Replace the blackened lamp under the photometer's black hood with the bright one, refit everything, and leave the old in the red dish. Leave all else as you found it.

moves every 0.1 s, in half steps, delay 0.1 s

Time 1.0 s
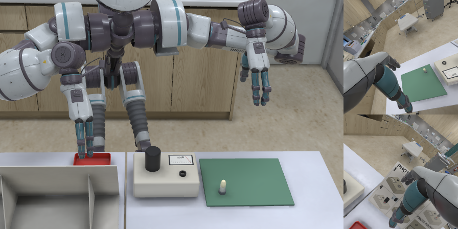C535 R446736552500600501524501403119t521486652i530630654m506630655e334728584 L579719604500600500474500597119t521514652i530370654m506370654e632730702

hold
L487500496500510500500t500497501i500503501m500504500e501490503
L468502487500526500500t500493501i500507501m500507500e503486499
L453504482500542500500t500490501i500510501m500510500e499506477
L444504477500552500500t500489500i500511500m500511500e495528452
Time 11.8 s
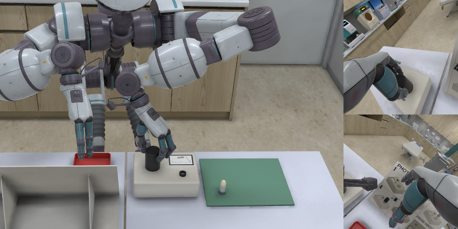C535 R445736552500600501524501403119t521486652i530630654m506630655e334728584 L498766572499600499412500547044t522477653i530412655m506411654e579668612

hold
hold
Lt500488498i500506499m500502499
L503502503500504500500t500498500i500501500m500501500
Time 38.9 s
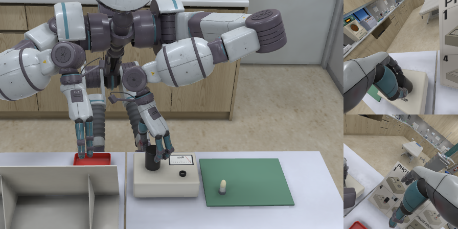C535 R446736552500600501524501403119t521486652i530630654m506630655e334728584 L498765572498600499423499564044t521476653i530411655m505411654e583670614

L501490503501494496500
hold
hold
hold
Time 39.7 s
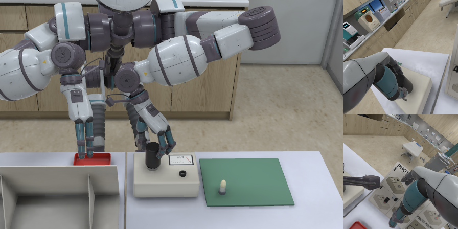C535 R446736552500600501524501403119t521486652i530630654m506630655e334728584 L498761572500600499415500553044t521476653i530412655m505411654e579666613

L530432504500512500500
L561444506500524500500e576480580
L586470508500532500500e600504597
L599496508500536500500
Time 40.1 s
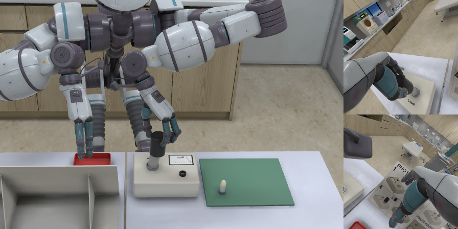C535 R445736552500600501524501403119t521486652i530630654m506630655e334728584 L504748573499600498420501560044t521476653i530413655m505410655e587660623

L596512509502538501500e622584602
L590512507500538500500e617612603
L587512506499538502500e601598614
L584512507499538502500
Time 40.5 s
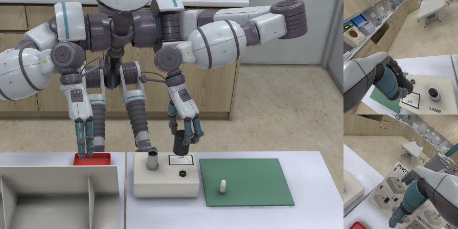C535 R446736552500600501525501403119t521486652i530630654m506630655e334728585 L524748574499600499439500579044t521476653i530413655m505410655e611675644

L580510508500538500500t500482496i500511497m501508498
L578510507498538499500
L578510505497538501500e543550622
L578510505499538502500e535548617
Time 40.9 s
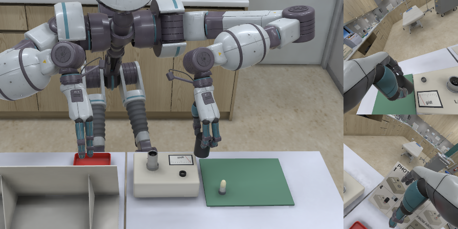C535 R446736552500600501525501403119t521486652i530630654m506630655e334728585 L541751575500600499463500593044t521476653i530413655m505410655e626688669

L578510505499538502500e528544613
L578510505499538502500e520544604
L580508506499538502500e513538595
L583510505499538502500e509538585
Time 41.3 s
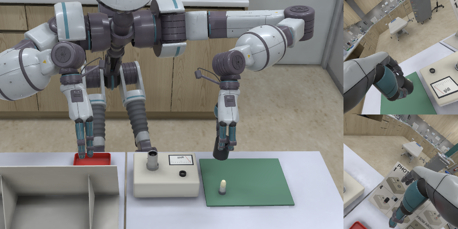C535 R446736552500600501525501403119t521486652i530630654m506630655e334728584 L560753577499600500493500600044t521476653i530413654m505410655e632699696

L587514504499538502500e505536573
L589522506499538502500e501530561
L578550505499538502500e500526544
L563574502500536500500e500522525
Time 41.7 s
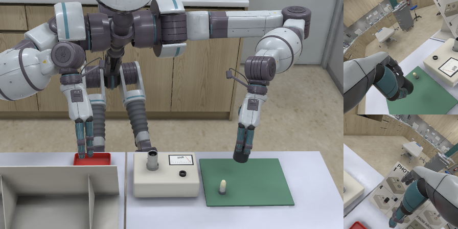C535 R446736552500600501524501403119t521486652i530630654m506630655e334728584 L575756578498600500518500598044t521476653i530413654m505410655e633704706

L538592500500528500500e499518508
L515594501500518500500e501514498
L502578501e500510494
L497556501e502506494
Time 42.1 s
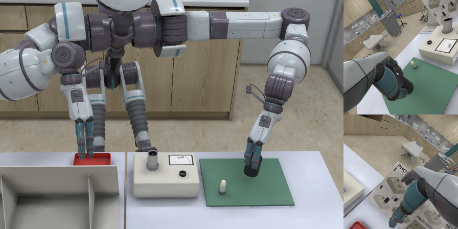C535 R446736552500600501524501403119t521486652i530630654m506630655e334728584 L584776578498600501538500592044t521476653i530413654m505410655e633709708

L500536500498500499500
L500524500
L502516501
hold
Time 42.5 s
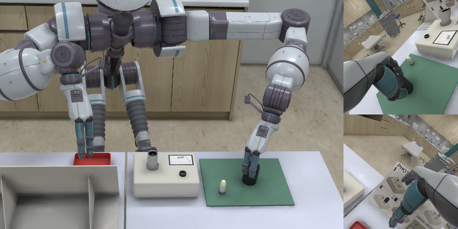C535 R445736552500600500524500403119t521486652i530630654m506630655e334728584 L583782579498600500539501592044t522476653i530413654m505411654e633709708

hold
hold
Lt499486498i499507498m501505499
L504510499t500495500i500503500m500502500
Lt500501500i500499500m500499500
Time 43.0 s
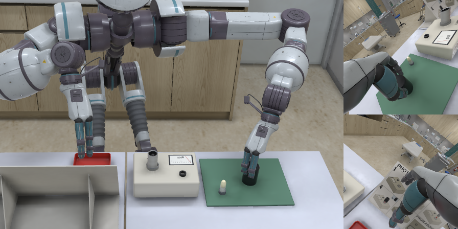C535 R445736552500600501524501403119t521486652i530630654m506630655e334728584 L583782578498600500539501592045t522477653i530413654m506411654e633709708

L504508499
L504504499t499501500i500499500m500499500
L503496499m500499500
L500476500t500503500i500498500m500497500
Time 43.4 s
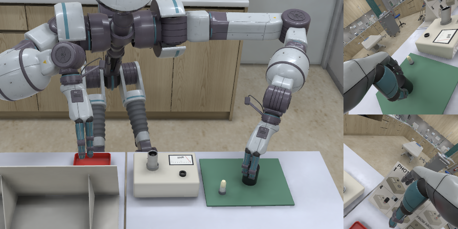C535 R446736552500600501524501403119t521486652i530630654m506630655e334728584 L584783578498600500539501592048t522479653i531411654m506410654e633709708

L497454501500502500500t500506500i500491500m500493500
L489428501500508500500t500509500i499487500m500490500
L475412498500514500500t500506500i499490500
L445422494500522500500t500502500
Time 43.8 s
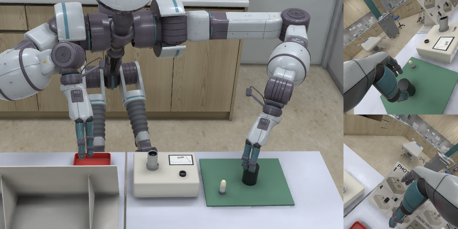C535 R446736552500600501524501403119t521486652i530630654m506630655e334728584 L583772578498600500542501591064t522486653i530401655m505402654e633709709

Re500502500 L418444494500526500500t500499500e500472456
L399468494501530498500e499470441
L393482492501532498500e499474434
L391490493500534500500e495478427
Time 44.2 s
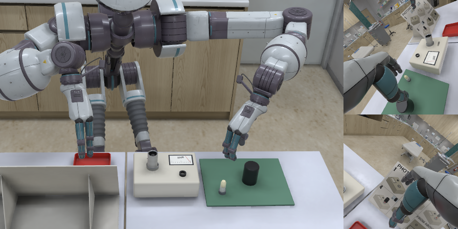C535 R446736552500600501524501403119t521486652i530630654m506630655e334728584 L562761577499600500561500579066t522486653i530399655m505399654e633702697

L391490493499534502500e492476423
L390490495500534500500e487470418
L391490493502534501500
L391490493502534501500
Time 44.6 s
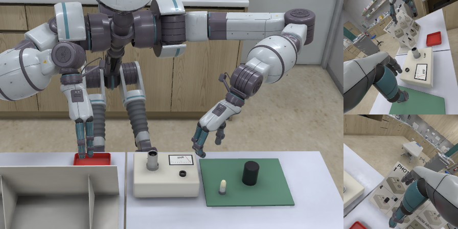C535 R446736552500600501524501403119t521486652i530630654m506630655e334728584 L542759576500600500577500564066t522486653i530399655m505399654e631698685

L391490493499534502500e474478407
L391488493499532502500e468474405
L391488493500528500500e465478404
L395492492500526500500e462480407
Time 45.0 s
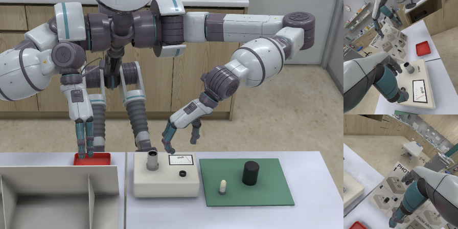C535 R446736552500600501524501403119t521486652i530630654m506630655e334728584 L519756575500600501590500544066t522486653i530399655m505399654e626693665

L403498493499522502500
L428506495499516502500
L454514499499510502500
L479510499
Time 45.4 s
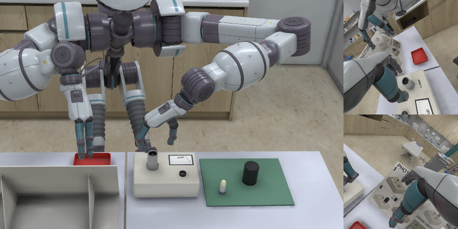C535 R446736552500600501524501403119t521486652i530630654m506630655e334728584 L501757573500600501595499531066t522486653i530399655m505399654e618690647

hold
L500500500500500500500
hold
L500502500t500498500i500502500m500501500
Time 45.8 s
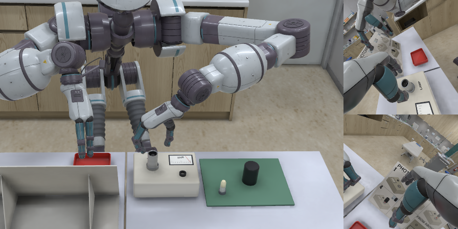C535 R446736552500600501524501403119t521486652i530630654m506630655e334728584 L500758574500600501596500530066t522486653i530399655m505399654e616691645

L498516499t500495500i500505500m500505500
L497532501t500495500e499508496
L497540503t500495500i500505500m500505500e496508492
L497540501t500496500i500505500m500505500e498512493
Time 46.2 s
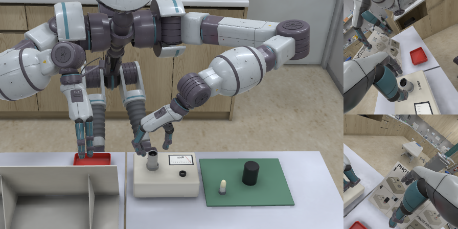C535 R446736552500600501524501403119t521486652i530630654m506630655e334728584 L499762574500600501596500530058t522482653i530403655m506403654e616692644

L497534501498502499500t499496500i500505500e501512496
L500526500t499496500m500503500
L500514500t500499500i500501500m501500500
L500504500t501493499i500505499m500502500
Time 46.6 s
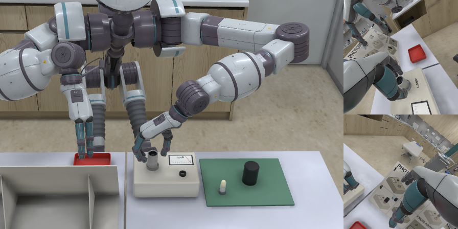C535 R446736552500600501524501403119t521486652i530630654m506630655e334728584 L499768574500600500596500529049t521477653i530408655m506408654e616694643

Lt500499500i501500500m500501500
Lt500496500i500503500
Lt500501500i500500501m500501500
Lt500497500i500504500m500504500
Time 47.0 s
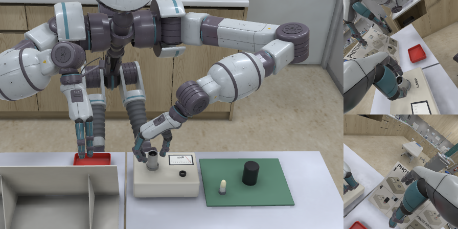C535 R446736552500600501524501403119t521486652i530630654m506630655e334728584 L499768574500600500596500529044t522474653i530410654m506409654e616694643

Lt500496500i500505500
Li500506500m500504500
Lt500496500i500505500m500504500
Lt500497500i500505500m500504500
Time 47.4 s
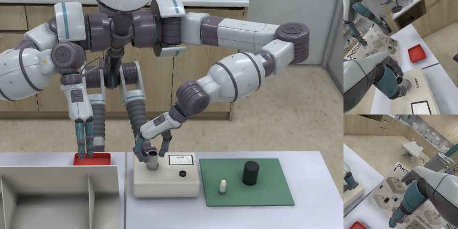C535 R446736552500600501524501403119t521486652i530630654m506630655e334728584 L499768574500600500596500529035t522470653i530416655m506413654e616694643

Lt500497500i500505500m500504500
Lt499496500i500505500m500504500
Lt499501500i500500499m500504500
Li500499499m500504500
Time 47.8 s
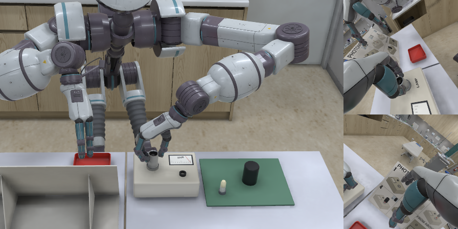C535 R446736552500600501524501403119t521486652i530630654m506630655e334728584 L499768574500600500596500529029t522468653i530419655m506418654e616694643

Lt500501500m500501501
Lt500493499i500505500m500500499
Lt501489498i500509499m500501499
Lt501492499i500506499
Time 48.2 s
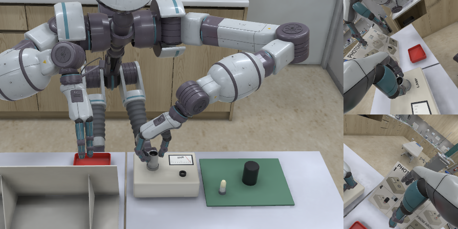C535 R446736552500600501524501403119t521486652i530630654m506630655e334728584 L499768574500600500596500529028t521468653i530419655m506419654e616694643

L500498500t501493498i500506498
L500488500t501491498i499507498m500503499
L500472500t501490498i499508498
L500448500
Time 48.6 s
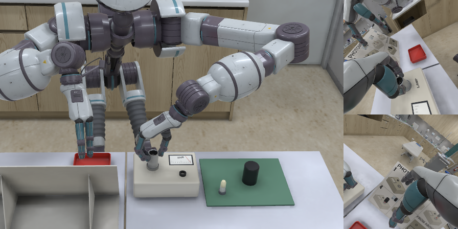C535 R446736552500600501524501403119t521486652i530630654m506630655e334728584 L499767574500600500596500529027t521467653i530420655m506419654e616694643

L504430501e502470513
L521422507t501488497i500509497e508468528
L544428513e523484550
L576462523t501487497i500510497m500503499e537508573
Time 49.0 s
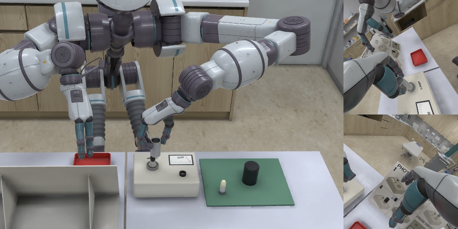C535 R446736552500600501524501403119t521486652i530630654m506630655e334728584 L502753575500600499596500529026t521467653i530420654m506420654e617689646

L600496529t501487497e542524588
L609518532502500501500e544534597
L609522532e539538597
L609522532t502487497e531536595
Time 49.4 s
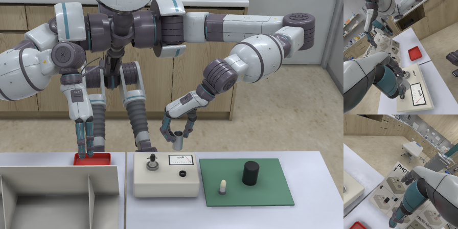C535 R446736552500600501525501403119t521486652i530630654m506630655e334728584 L522752581500600499596500529026t521466653i530420654m505420654e625693664

L609522532e526534593
L607526532e521532589
L606532529e516532584
L590554526e509530566
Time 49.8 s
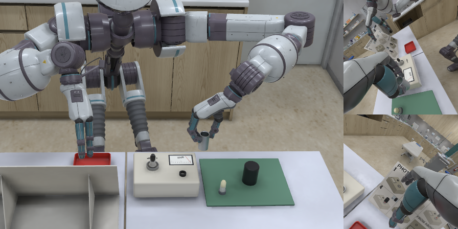C535 R446736552500600501525501403119t521486652i530630654m506630655e334728584 L547757588500600500596500529026t521466653i530420654m505420654e632702688

L570580519e507528549
L539598511e503526522
L516600503e501524503
L503582499e501514492
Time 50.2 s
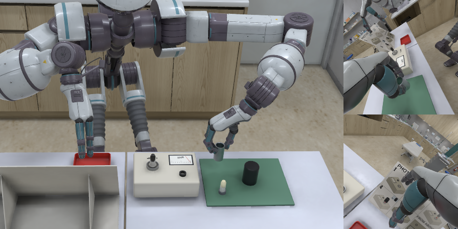C535 R446736552500600501524501403119t521486652i530630654m506630655e334728584 L557773591500600500596500529026t521466653i530420654m505420654e633706694

L500558500
L500536500498498499500
L499524502
L500514500
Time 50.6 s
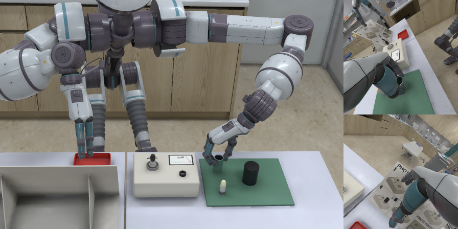C535 R446736552500600501524501403119t521486652i530630654m506630655e334728584 L557785591500600500596500529026t521466653i530420654m505420654e633709693

hold
L500504500
hold
Lt502490498i499508498m500502500
L500502500t501497500i500503500m500501500
Lt500501500i500499500m500499500
L500500500
Li500499500m500499500
L500498500t500501500i500499500m500499500
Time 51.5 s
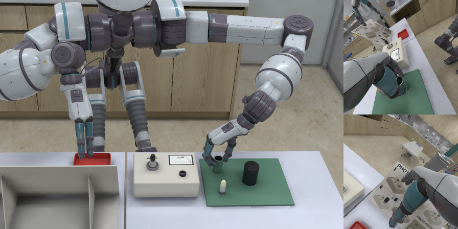C535 R446736552500600501524501403119t521486652i530630654m506630655e334728584 L557785591500600500596500529029t521468653i530419655m505419654e633710693

L500494500t500503500i500497500m500497500
L500476500t500507500i500491500m500493500
L500454500t501508500i500490500m500491500
L492426497t501505500i500493500
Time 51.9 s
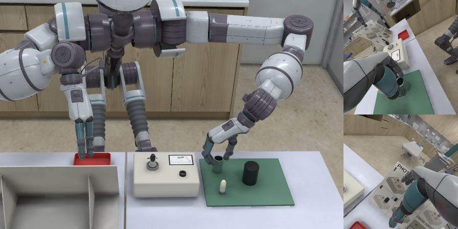C535 R446736552500600501524501403119t521486652i530630654m506630655e334728584 L557782591500600500596500529039t521473653i530413655m505414654e633709693

L480410496e499474491
L454416487
L427434480
L406460473
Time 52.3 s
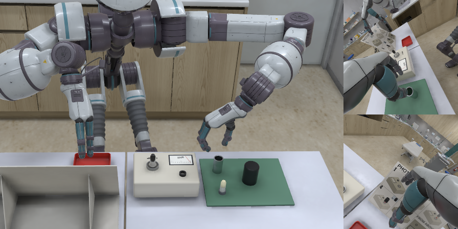C535 R446736552500600501524501403119t521486652i530630654m506630655e334728584 L550765589500600500596500530047t522476653i530409655m505409654e632705692

L398478470e482470414
L394488471e478466408
L394488469e474470407
L394490469e467476403
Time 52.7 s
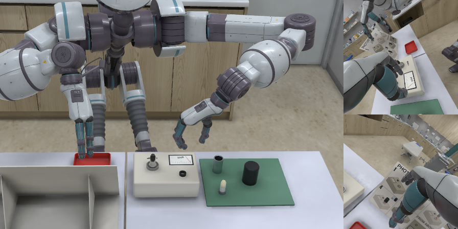C535 R446736552500600501524501403119t521486652i530630654m506630655e334728584 L529760583501600500596499530047t522476653i530408655m505409654e629698674

L394490469499500502500e464472406
L396492471e461472409
L406496473e457476414
L429504478
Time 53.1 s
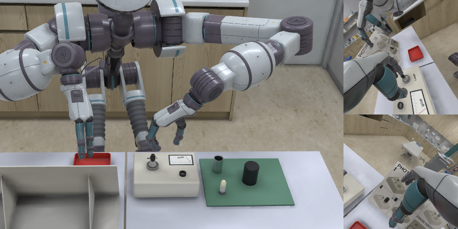C535 R446736552500600501524501403119t521486652i530630654m506630655e334728584 L505758576501600501596499529047t522476653i530408655m505409654e619691650

L454512487
L479514495
hold
hold
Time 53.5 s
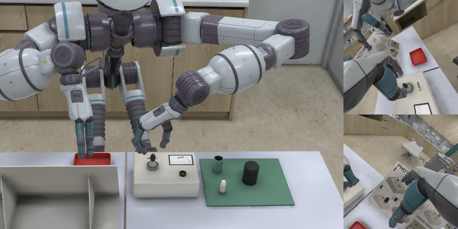C535 R446736552500600501524501403119t521486652i530630654m506630655e334728584 L498760574500600500596500529047t522476653i530408655m505409654e616691644

hold
L501516498t500498500i499502500m501501500
L501534496t500494500i499505500m501504500
L501546496
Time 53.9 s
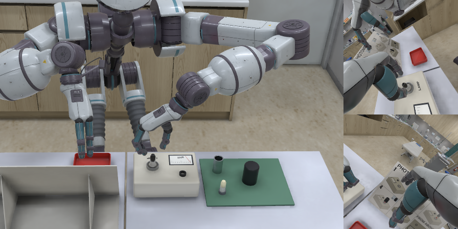C535 R446736552500600501524501403119t521486652i530630654m506630655e334728584 L498762574500600500596500529046t522475653i530409655m506409654e616691644

L501546498i500505500m500504500e497514489
L500538500t500501500i500501500m500501500
L498526499t500497499i500503499
L499514502t499500500i500501500m500501500
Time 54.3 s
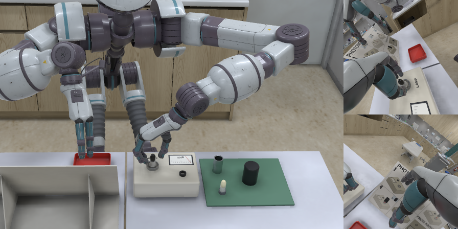C535 R446736552500600501524501403119t521486652i530630654m506630655e334728584 L498771574500600500596500529037t522471653i530414655m506413654e616695642

Lm500499500
Lt500496500i500503500m500501500
Lt501490498i500507498m500503499
Lt500498500i500502500m500503500
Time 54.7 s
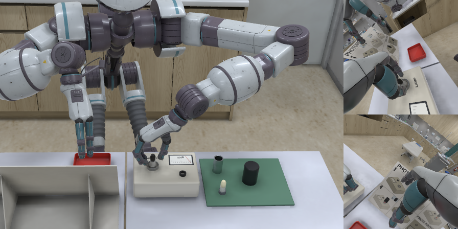C535 R446736552500600501524501403119t521486652i530630654m506630655e334728584 L498772574500600500596500529033t521469653i529417654m506413654e616696642

Lt500498501i500503501m500504501
Lm500503501
Lt500498500i500504500m500504500
Lt500495500i500506500m500505500
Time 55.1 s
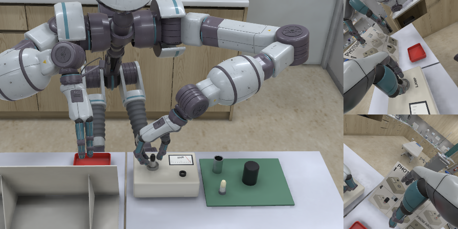C535 R446736552500600501524501403119t521486652i530630654m506630655e334728584 L498772574500600500596500529025t522465653i529421655m506418655e616696642

Lt500495500i500506500m500505500
Li500505500m500505500
Lt500496500i500506500m500505500
Lt500495500i500506500m500505500
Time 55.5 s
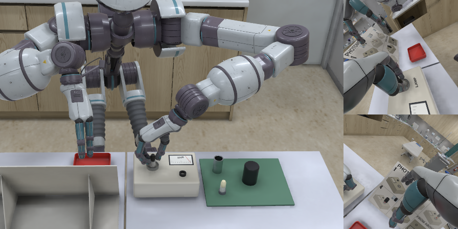C535 R446736552500600501524501403119t521486652i530630654m506630655e334728584 L498772574500600500596500529015t522460653i529427655m506424655e616696642

Lt500498500i500504500m500505500
Lt500500499i500500499m500505500
Lm500505500
Lt500494498i500506498m500500499
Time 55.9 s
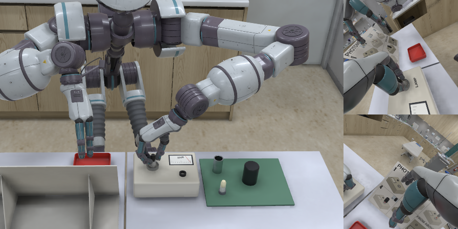C535 R446736552500600501524501403119t521486652i530630654m506630655e334728584 L498772574500600500596500529011t521460653i530429655m506429655e616696642

Lt501489498i500509498m500500499
L500498500t501488498m500501499
L500488500m500503499
L498474499
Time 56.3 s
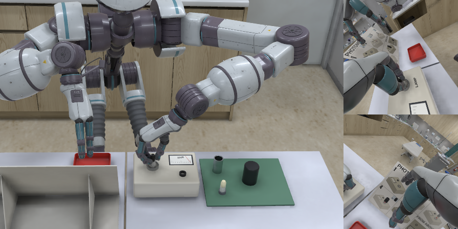C535 R446736552500600501524501403119t521486652i530630654m506630655e334728584 L498771574500600500596500529008t522458653i530431655m506428655e616696642

L488460504496500499500
L471452511491500497500e487460494
L438462521485500495500e476446477
L410482531480500491500
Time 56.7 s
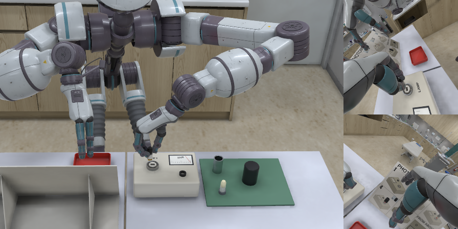C535 R446736552500600501524501403119t521486652i530630654m506630655e334728584 L494763575501600495596500530007t522457653i530431655m506428655e615692642

L395500537474500489500t501490497i499508497m500504498
L393504536470502490500t501489497i499509497
L392510538469502492500t501488497
L392512540469502492500
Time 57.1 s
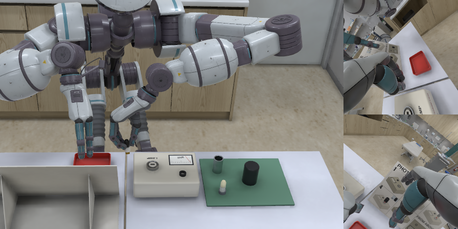C535 R446736552500600501524501403119t521486652i530630654m506630655e334728584 L473762582508597477596499529007t521457653i530431655m506429654e604681630

L392516538469500492500i500509497
L396524535470500490500
L412548530472500490500e383544397
Re499500502 L433574524473502493500e394568414
